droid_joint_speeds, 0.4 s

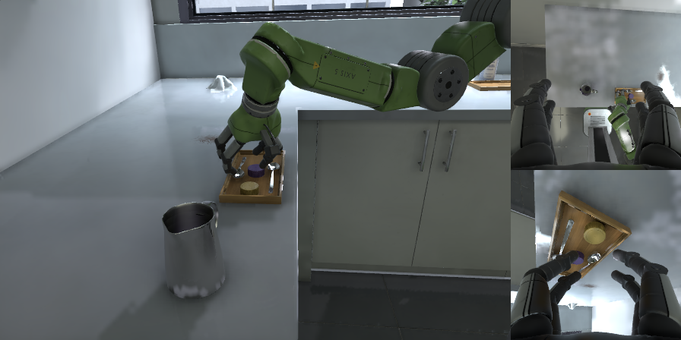R joints -25 3 40 65 102 130 119, 558 -119 928, 25 -44 -86, 87 50 0, 50, tips 18 -33 147, 18 33 147, -18 32 147, -18 -32 147. L joints -9 67 68 2 110 159 -151, 646 109 1385, 33 -5 -94, -1 -100 5, 126, tips 18 74 147, 18 -74 147, -18 -74 147, -18 74 147. Torso joints 763. Camera 457 552 1221, 11 -90 -42, -99 -10 -3

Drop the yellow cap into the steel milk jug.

[0.00, 0.02, -0.10, 0.00, 0.09, -0.11, 0.11, 0.61, 0.000, 0.000, 0.000, 0.000, 0.000, 0.000, 0.000, 0.000, 0.000, 0.000, 0.000, 0.000, 0.00, 0.00, 0.00, 0.00, 0.00, 0.00, 0.00, 0.00, 0.000, 0.000, 0.000, 0.000, 0.000, 0.000, 0.000, 0.000, 0.000, 0.000, 0.000, 0.000, 0.000]
